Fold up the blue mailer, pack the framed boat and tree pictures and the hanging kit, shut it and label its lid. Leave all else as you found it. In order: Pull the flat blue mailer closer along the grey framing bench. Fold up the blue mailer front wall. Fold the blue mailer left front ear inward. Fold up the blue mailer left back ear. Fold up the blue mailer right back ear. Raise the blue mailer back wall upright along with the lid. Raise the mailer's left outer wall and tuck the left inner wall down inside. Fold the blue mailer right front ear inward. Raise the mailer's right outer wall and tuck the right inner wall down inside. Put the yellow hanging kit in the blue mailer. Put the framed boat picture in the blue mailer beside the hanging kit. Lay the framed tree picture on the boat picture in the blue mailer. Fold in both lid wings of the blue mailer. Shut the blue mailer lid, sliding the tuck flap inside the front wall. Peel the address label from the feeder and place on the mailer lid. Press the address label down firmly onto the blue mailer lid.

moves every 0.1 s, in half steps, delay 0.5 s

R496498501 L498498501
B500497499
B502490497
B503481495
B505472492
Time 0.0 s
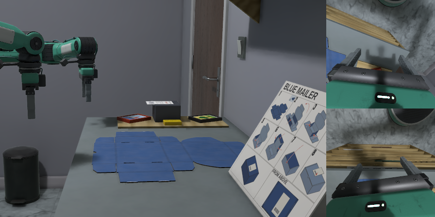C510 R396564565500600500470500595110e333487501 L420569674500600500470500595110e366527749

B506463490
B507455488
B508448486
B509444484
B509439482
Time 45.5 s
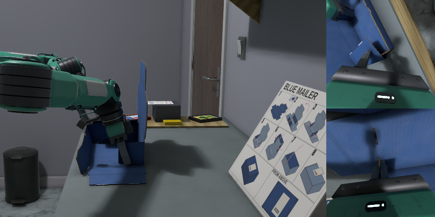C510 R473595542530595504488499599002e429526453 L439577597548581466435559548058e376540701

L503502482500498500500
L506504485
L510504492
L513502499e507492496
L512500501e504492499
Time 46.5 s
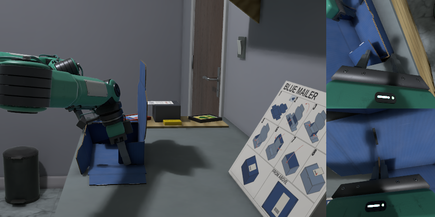C510 R473595542530595504488499599002e429526453 L441578595548581466434559546058e379540699

L511502505501492502500
L513502499503492505500
L512504495508492510500
L510506492514494518500
L510508492516496525500
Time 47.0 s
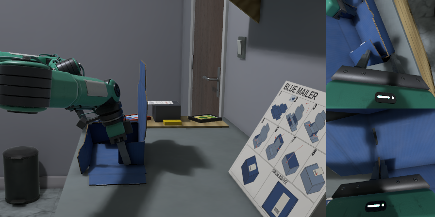C510 R473595542530595504489499599002e429526454 L442578596549581467433559544058e379540699

L508510494516500527500
L505510495514500525500
L505510495513500522500
L503508495507500512500
L503504497
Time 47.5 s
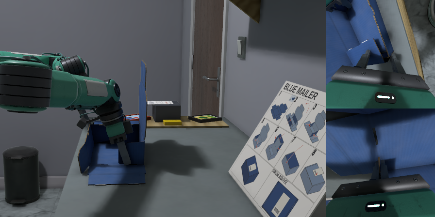C510 R473595542530595504490499599002e429526454 L443579596538590478422544545058e387538693

L502504499500500500500
hold
L502504499501500502500
L502510499507506512500
L502518499513510522500
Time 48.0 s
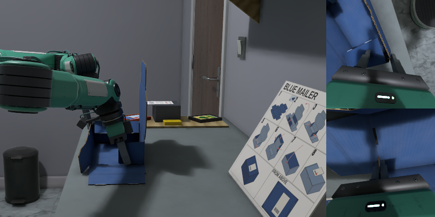C510 R473595542530595504490499599002e429526454 L444580595524596486417528548058e394536687

L502524499516508527500
L501528498518506526500
L498528499516504525500e531496463
L495526503517500523500
L493522504517500523500
L491520504515500523500
